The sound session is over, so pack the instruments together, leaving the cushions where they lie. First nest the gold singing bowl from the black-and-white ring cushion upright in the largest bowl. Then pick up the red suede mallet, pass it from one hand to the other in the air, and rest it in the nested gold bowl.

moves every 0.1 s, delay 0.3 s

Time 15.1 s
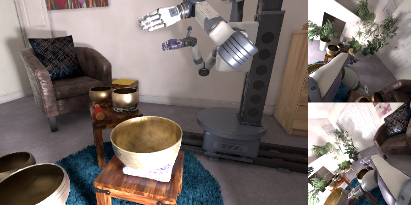C520 R529510573467527410406489531096t515488623i521606624m504606625r487607622l472604602e610562646 L492481469421539548551497586096t515512623i521394624m504394625r487393622l472396602e567509404

hold
B500500502
B501500509
B503500518
B505500528
B507500537
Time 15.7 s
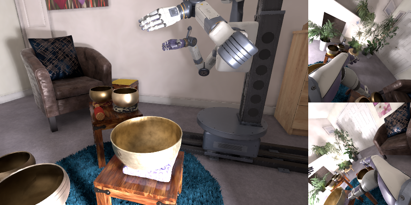C520 R529510572467527409405489531096t515488623i521606624m504606625r487607622l472604602e609562645 L492481469421539548550497586096t515512623i521394624m504394625r487393622l472396602e568509404

B508500545
B509499553
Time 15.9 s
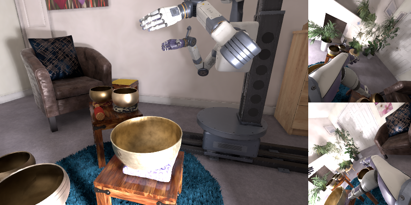C520 R527509570470527408405489528096t515488623i521606624m504606625r487607622l472604602e604562645 L494481465420539545548497588096t515512623i521394624m504394625r487393622l472396602e572509402

B510498561
B512498568
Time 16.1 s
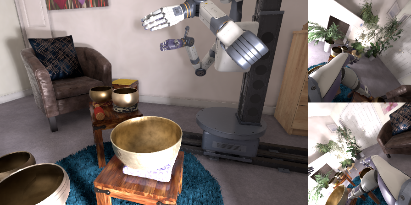C520 R523509564475527407403489522096t515488623i521606624m504606625r487607622l472604602e595562643 L496481458417539541543497590096t515512623i521394624m504394625r487393622l472396602e579509399

B513498573
B514497577
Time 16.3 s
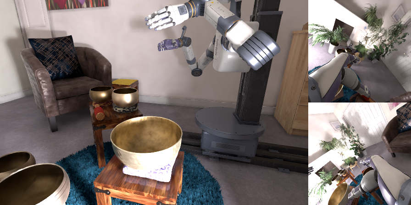C520 R519510556483527405402489515096t515488623i521606624m504606625r487607622l472604602e584562641 L501481448414539534536497593096t515512623i521394624m504394625r487393622l472396602e588509396

B514496581
B515494585
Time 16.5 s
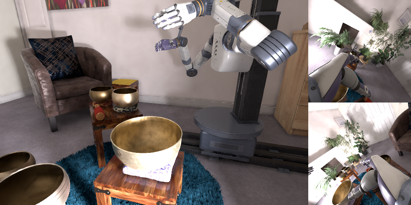C520 R515509546492527404401489505096t515488623i521606624m504606625r487607622l472604602e570562637 L507481437411539525526497596096t515512623i521394624m504394625r487393622l472396602e600509393

B515493587
B515493587
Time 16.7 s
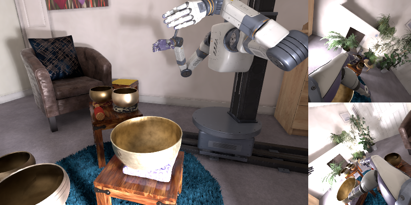C520 R512509535503527404401489494096t515488623i521606624m504606625r487607622l472604602e556562631 L516481425409539515515497599096t515512623i521394624m504394625r487393622l472396602e613509393

B514492585
B513491584
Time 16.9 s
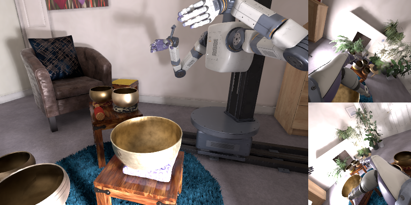C520 R509510522515527405402489481096t515488623i521606624m504606625r487607622l472604602e541562623 L527481414408539504503497600096t515512623i521394624m504394625r487393622l472396602e628509394

B512490582
B510491578
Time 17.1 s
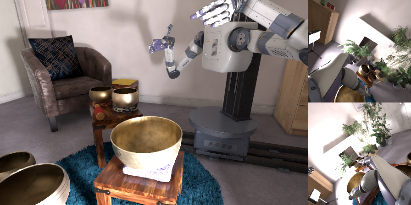C520 R509510510527527407405489469096t515488623i521606624m504606625r487607622l472604602e528562614 L540481404408539493491497600096t515512623i521394624m504394625r487393622l472396602e642509397

B509491574
B508491568
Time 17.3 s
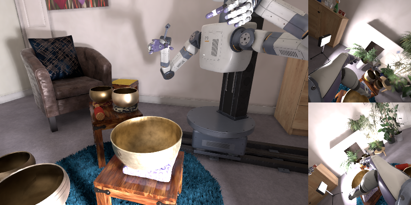C520 R510509498538527411410489458096t515488623i521606624m504606625r487607622l472604602e516562604 L553481397410539482479497598096t515512623i521394624m504394625r487393622l472396602e656509403

B507491562
B506493554
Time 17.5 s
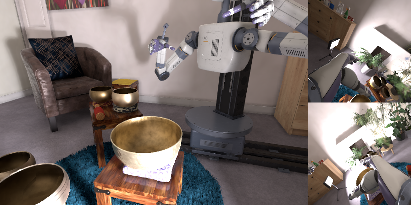C520 R512510488547527416415489448096t515488623i521606624m504606625r487607622l472604602e507562594 L567481393412539472468497595096t515512623i521394624m504394625r487393622l472396602e668509409

B505494546
B503494538
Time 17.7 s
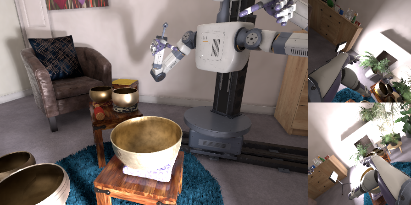C520 R515509480555527421421489440096t515488623i521606624m504606625r487607622l472604602e500562586 L579481390415539463459497591096t515512623i521394624m504394625r487393622l472396602e677509416

B502495529
B502497520
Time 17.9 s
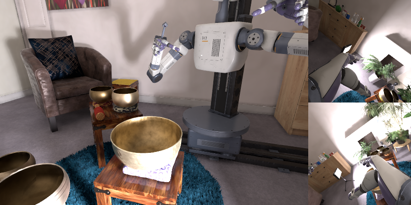C520 R518510473561527425425489435096t515488623i521606624m504606625r487607622l472604602e496562578 L588481389419539457452497588096t515512623i521394624m504394625r487393622l472396602e684509421

B501499510
hold
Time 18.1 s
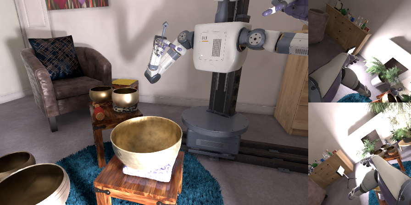C520 R520510470565527429429489431096t515488623i521606624m504606625r487607622l472604602e493562574 L595481389421539453448497585096t515512623i521394624m504394625r487393622l472396602e688509425

hold
hold
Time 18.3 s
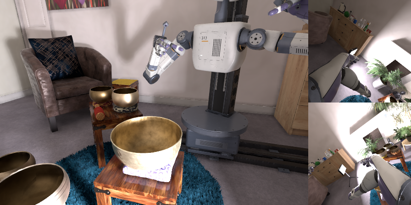C520 R521510467566527430430489429096t515488623i521606624m504606625r487607622l472604602e492562572 L598481388422539451445497584096t515512623i521394624m504394625r487393622l472396602e690509427

hold
hold
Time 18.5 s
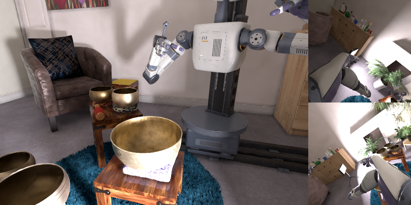C520 R522509467567527430430489429096t515488623i521606624m504606625r487607622l472604602e492562572 L598481389422539451445497584096t515512623i521394624m504394625r487393622l472396602e690509427

R492504505502501497500t500506501i500494501m500493500r500493500l500495503
R483510511505502495500t500512501i500488501m500488500r500488500l500491505
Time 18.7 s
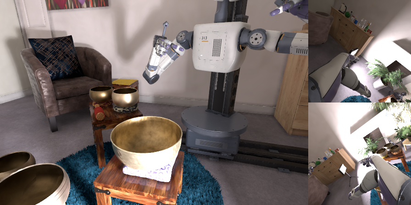C520 R522509467566527430430489429096t515488623i521606624m504606625r487607622l472604602e492562572 L598481388422539451445497584096t515512623i521394624m504394625r487393622l472396602e690509427

R473516518508504492500t500513501i500486501m500488500r500488500l500491504
R466519522510505489500t500512500i500489500m500488500r500488500l501490504
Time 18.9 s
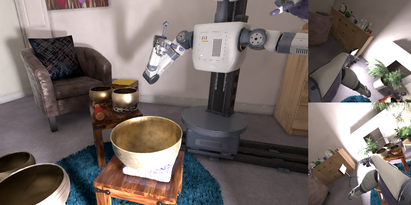C520 R521510468567527430430490429096t515490624i521603625m504604625r488605622l472603603e492562573 L598481388422539451445497584096t515512623i521394624m504394625r487393622l472396602e690509427

R461522526512507488500t500512500i500489500m500488500r500488500l501492503
R459523528513508489500t500505500i500499500m500499500r500494500e503487541
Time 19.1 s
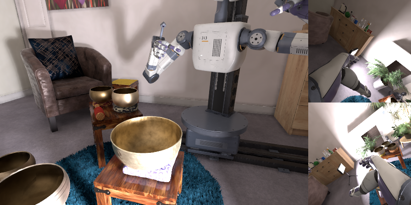C520 R515513471566527430428497431080t515499624i521593626m504595625r488595622l472596607e492561580 L598481388422539451445497584096t515512623i521394624m504394625r487393622l472396602e690509427

R459524530514508491500t501517499i500492500m500496500r500495500l500494500e504485539
R459524531515509492500t500505500i500497500m500498500r500498500l500496500e503482536
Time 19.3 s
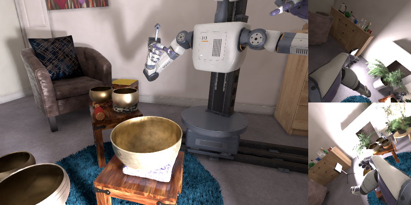C520 R508517476565527429425509434065t515506624i521586626m504587625r488587622l473590609e492558589 L598481388422539451445497584096t515512623i521394624m504394625r487393622l472396602e690509427

R461523531516510494500t501517498i500490499m500492499e502480532
R462523531516511495500t499494500i500501500m500497500
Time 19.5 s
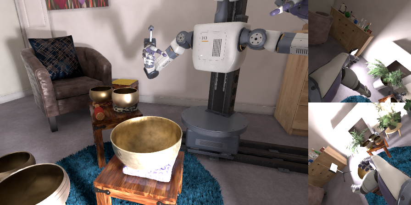C520 R499522482563529428422521440059t515512624i521585626m504587625r488585622l473586610e493556597 L598481388422539451445497584096t515512623i521394624m504394625r487393622l472396602e690509427

R464522530516512496500
R466522530515512498500i500504500
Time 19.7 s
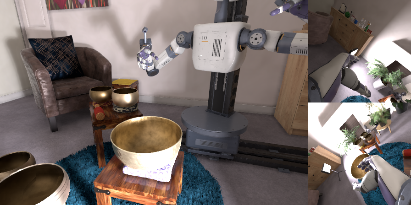C520 R491527489560534427420531449047t516519624i521580625m504583625r488583622l473584609e494552604 L598481388422539451445497584096t515512623i521394624m504394625r487393622l472396602e690509427

R468521530515513499500
R471520530515513500500
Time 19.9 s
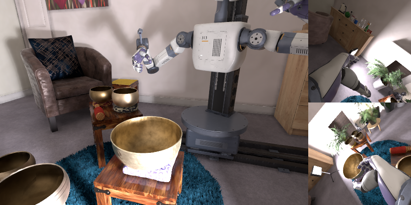C520 R483532495555541427417538459051t515515624i521581626m504582625r488583622l473585609e494548609 L598481388422539451445497584096t515512623i521394624m504394625r487393622l472396602e690509427

R472518528515514501500
R474518528514514502500e502490511
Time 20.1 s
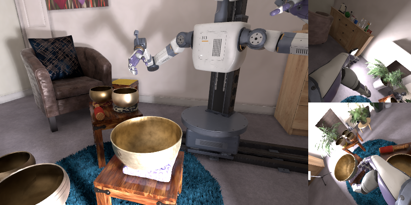C520 R476537501549548427414543471055t514512624i521582625m504582625r488583622l473585609e495544614 L598481388422539451445497584096t515512623i521394624m504394625r487393622l472396602e690509427

R476518527513514503500e503493509
R477517527513515504500e503493508
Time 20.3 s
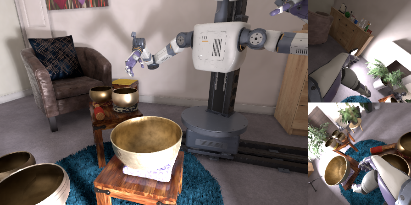C520 R470541507541555428412545484056t514511624i521582625m504582625r488583622l473585609e495541617 L598481388422539451445497584096t515512623i521394624m504394625r487393622l472396602e690509427

R479516526513516504500
R481515525512516504500
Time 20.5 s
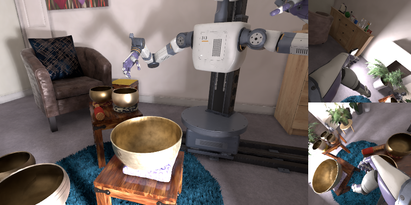C520 R465545513533562429410544497056t514511624i521582625m504582625r488583622l473585609e496540619 L598481388422539451445497584096t515512623i521394624m504394625r487393622l472396602e690509427

R482516524511516505500
R482515523510516505500
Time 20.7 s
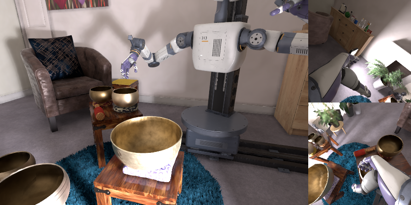C520 R460548518524570432410541511056t514511624i521582625m504582625r488583622l473585609e497538621 L598481388422539451445497584096t515512623i521394624m504394625r487393622l472396602e690509427

R484515523510517505500
R485514523510517505500
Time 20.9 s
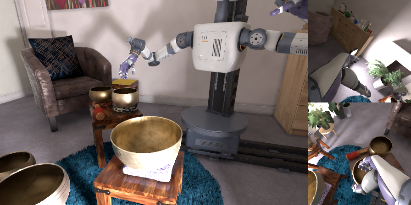C520 R455552524514575436410537524056t514511624i521582625m504582625r488583622l473585609e497537622 L598481388422539451445497584096t515512623i521394624m504394625r487393622l472396602e690509427

R486513522509517505500
R486513521508517505500
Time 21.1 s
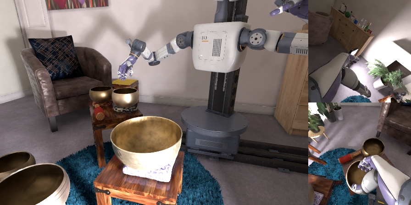C520 R452555528504580440413532537056t514511624i521582625m504582625r488583622l473585609e497536623 L598481388422539451445497584096t515512623i521394624m504394625r487393622l472396602e690509427

R487513521508518506500
R488513520508517506500e493490500
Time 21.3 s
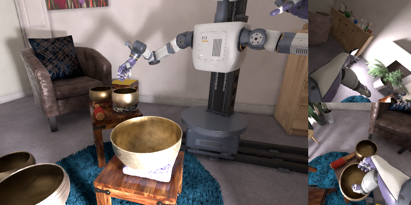C520 R448558533494583445417526549056t514511624i521582625m504582625r488583622l473585609e497535623 L598481388422539451445497584096t515512623i521394624m504394625r487393622l472396602e690509427

R489511518506516505500e490481501
R490510516505514504500e489478500
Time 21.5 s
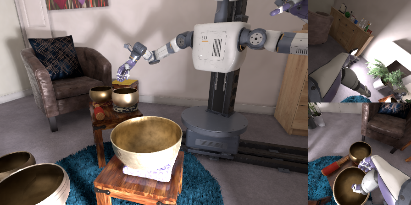C520 R445561538484586451423520560056t514511624i521582625m504582625r488583622l473585609e496534623 L598481388422539451445497584096t515512623i521394624m504394625r487393622l472396602e690509427

R493507513504511503500e490480499
R496505508503507502500e492486498
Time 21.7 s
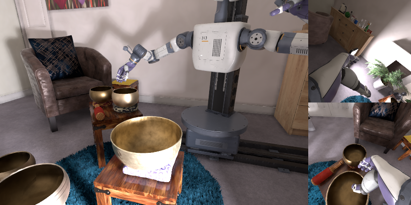C520 R443563542476587457429515569056t514511624i521582625m504582625r488583622l473585609e494531623 L598481388422539451445497584096t515512623i521394624m504394625r487393622l472396602e690509427

R498503504502504501500e496494499
Re498497499
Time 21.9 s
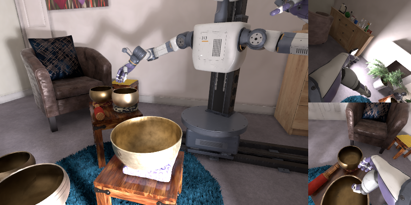C520 R441565545470588462435511576056t514511624i521582625m504582625r488583622l473585609e492526623 L598481388422539451445497584096t515512623i521394624m504394625r487393622l472396602e690509427

hold
R500500500
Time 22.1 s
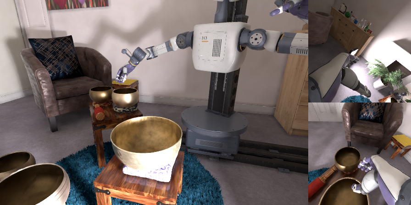C520 R440565546468588464438509578056t514511624i521582625m504582625r488583622l473585609e491525623 L598481388422539451445497584096t515512623i521394624m504394625r487393622l472396602e690508427

hold
R499505498t501506500i500495500m500495500r500495500l500496500
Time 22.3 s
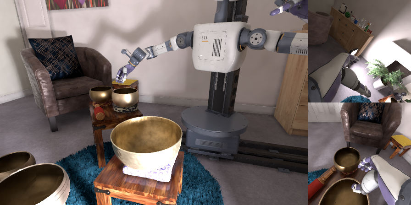C520 R440566546468588465438509578056t514511624i521582625m504582625r488583622l473585609e491524623 L598481388422539451445497584096t515512623i521394624m504394625r487393622l472396602e690509427

R496515495500499500500e496499496
R495526493t500505500i500495500m500495500r500495500l500496500e496504494
R495532494t500504500i500495500m500495500r500495500l500496500
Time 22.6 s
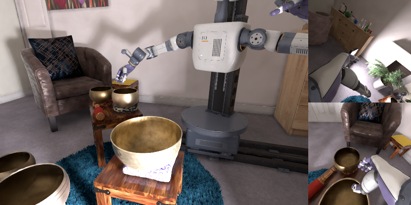C520 R440566546468588465438509578055t514511624i521582625m504582625r488583622l473584609e491525623 L598481388422539451445497584096t515512623i521394624m504394625r487393622l472396602e690509427

R497532495t500504500i500495500m500495500r500495500l500496500
R499527498i500495500m500495500r500495500l500496500
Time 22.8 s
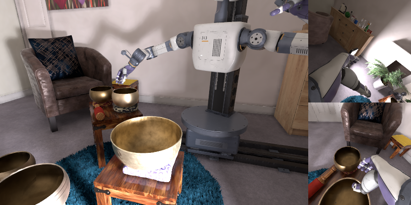C520 R439569545468588465437509578046t515516624i521578625m504578625r488579622l473581609e490525622 L598481388422539451445497584096t515512623i521394624m504394625r487393622l472396602e690509427

R500517499t500504500i500495500m500495500r500495500l500496500
R500508500t500504500i500495500m500495500r500495500l500496500
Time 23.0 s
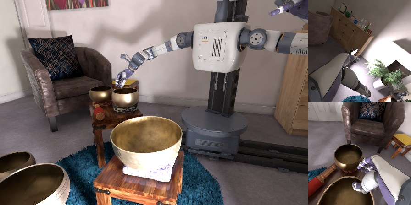C520 R438576544469588465437509577041t515518624i521575625m504574625r488576622l473578609e491529620 L598481388422539451445497584096t515512623i521394624m504394625r487393622l472396602e690509427

R500502500t500504500i500495500m500495500r500495500l500496500
Rt500504500i500495500m500495500r500495500l500496500
